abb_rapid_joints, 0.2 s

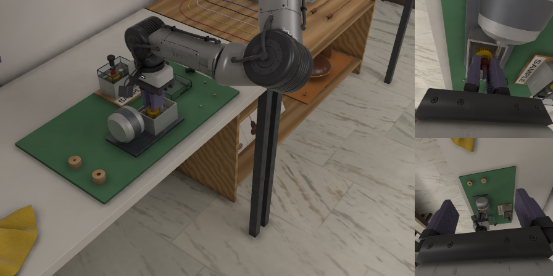R joints 85 9 -87 68 -96 91 -121, 609 1 370, 0 0 -100, 0 -100 0, 94. L joints 42 31 -96 118 39 -84 92, 269 80 89, 0 0 -100, 0 -100 0, 14. Torso joints 515. Camera 950 783 833, -58 -46 -67, -61 79 -1
T_ROB_R: MoveAbsJ [85.0,8.9,-86.6,67.8,-95.6,90.6,-121.2], vmax, fine, tool0;
T_ROB_R: g_MoveTo 94.0;
T_ROB_L: MoveAbsJ [41.9,31.1,-96.4,118.0,38.6,-84.2,92.3], vmax, fine, tool0;
T_ROB_L: g_MoveTo 14.1;
Set_torso [515.0];

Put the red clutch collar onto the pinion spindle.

T_ROB_L: MoveAbsJ [41.6,31.1,-96.5,117.5,38.4,-83.8,92.1], vmax, fine, tool0;
T_ROB_L: g_MoveTo 26.1;
